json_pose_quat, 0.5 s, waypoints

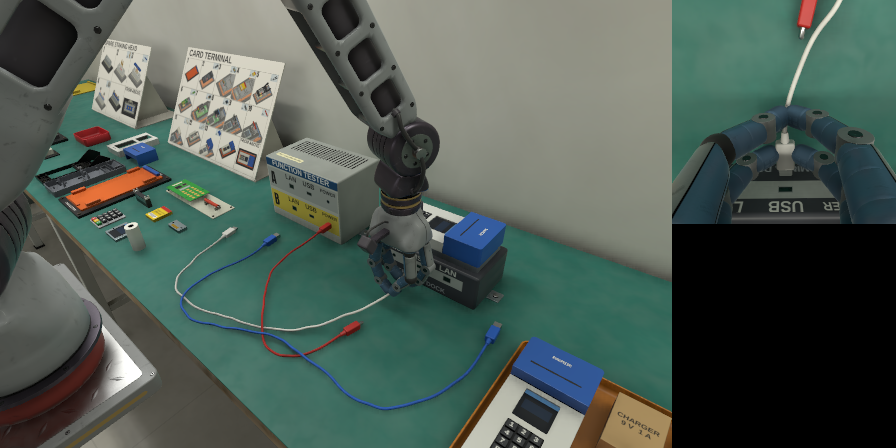R 742 -222 50, 0 0 -100, -1 100 0, 0, tips 18 -2 147, 18 8 147, -18 14 146, -18 -12 146. Base. Camera 300 -528 525, 59 59 -55, 68 -73 -6
{"arm": {"position": [0.742, -0.222, 0.050], "rotation": [0.001, -0.005, 1.000, -0.001], "gripper": 0.000, "thumb": [0.018, -0.002, 0.147], "index": [0.018, 0.008, 0.147], "middle": [-0.018, 0.014, 0.146], "ring": [-0.018, -0.012, 0.146]}, "base": [0.000, 0.000, 0.000]}

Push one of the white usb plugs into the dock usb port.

{"arm": {"position": [0.758, -0.222, 0.049], "rotation": [0.000, -0.004, 1.000, -0.002], "thumb": [0.018, 0.027, 0.126], "index": [0.018, -0.034, 0.117], "middle": [-0.018, -0.024, 0.122], "ring": [-0.018, 0.025, 0.121]}}
